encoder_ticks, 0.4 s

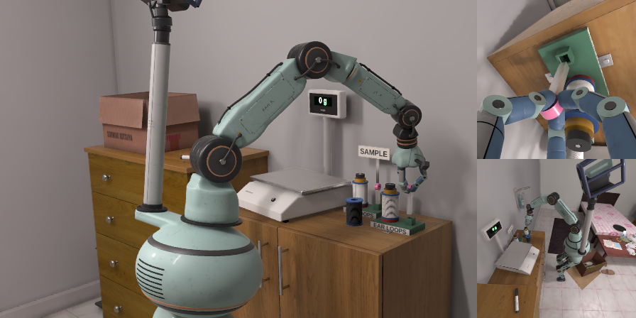R joints 23 36 82 19 45 -161, 575 -206 939, 24 9 -97, -58 81 -7, 4, tips 0 -10 144, 8 5 144, -10 5 145. Torso joints 263. Base. Camera -1002 -1201 1405, 65 74 -19, 75 -67 -4
2315,2458,2976,2263,2564,214,4,0,-10,144,8,5,144,-10,5,145,263,0,0,2048

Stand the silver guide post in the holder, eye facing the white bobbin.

2318,2453,2996,2279,2539,201,31,-1,16,125,-23,-14,115,25,-14,110,263,0,0,2048
